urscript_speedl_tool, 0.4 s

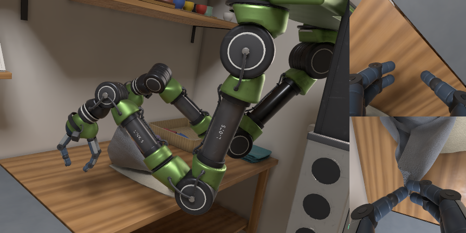R -148 306 1091, -26 93 24, 74 36 -56, 0, tips 0 -8 143, 12 6 144, -12 10 145. L -235 385 865, -6 100 6, -100 -7 3, 39, tips 0 29 146, 12 -27 147, -12 -28 147. Base. Camera 533, 3 23 97, 99 -13 0

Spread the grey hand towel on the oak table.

speedl(in_tool([-0.010, -0.092, -0.059, 0.18, 0.00, -0.02]), a=5) # right
rq_move(255) # right
set_thumb([0.000, 0.000, 0.000]) # right
set_index([0.000, 0.000, 0.000]) # right
set_middle([0.000, 0.000, 0.000]) # right
speedl(in_tool([0.021, 0.005, -0.009, -0.02, -0.03, -0.06]), a=5) # left
rq_move(176) # left
set_thumb([0.000, 0.000, 0.000]) # left
set_index([0.000, 0.000, 0.000]) # left
set_middle([0.000, 0.000, 0.000]) # left
set_base([0.000, 0.000, 0.000])
